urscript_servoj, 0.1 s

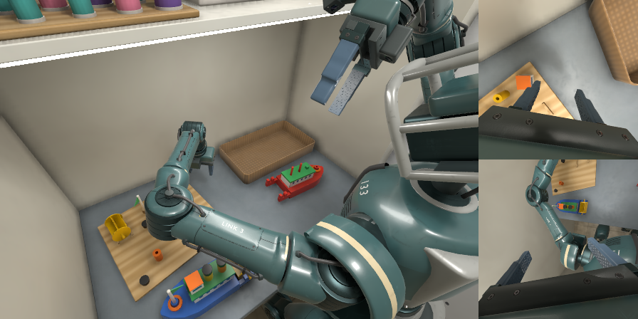R joints 144 0 -67 71 -39 86 -98, 196 159 544, -5 54 -84, 24 -81 -53, 110. L joints 99 40 -103 78 96 -73 -3, 583 226 103, 17 -9 -98, -65 -76 -4, 68. Torso joints 380. Base. Camera 18 450 710, 60 -42 -68, -56 -83 2
servoj([2.5134, -0.0076, -1.1662, 1.2333, -0.6877, 1.4987, -1.7093]) # right
rq_move(0) # right
servoj([1.7192, 0.6920, -1.8022, 1.3683, 1.6800, -1.2700, -0.0491]) # left
rq_move(98) # left
set_torso([0.380])
set_base([0.000, 0.000, 0.0000])

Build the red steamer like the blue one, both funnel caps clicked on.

servoj([2.5148, -0.0084, -1.1653, 1.2282, -0.6867, 1.5023, -1.7108]) # right
servoj([1.6811, 0.7044, -1.7985, 1.1937, 1.7079, -1.2367, -0.0970]) # left
set_torso([0.379])
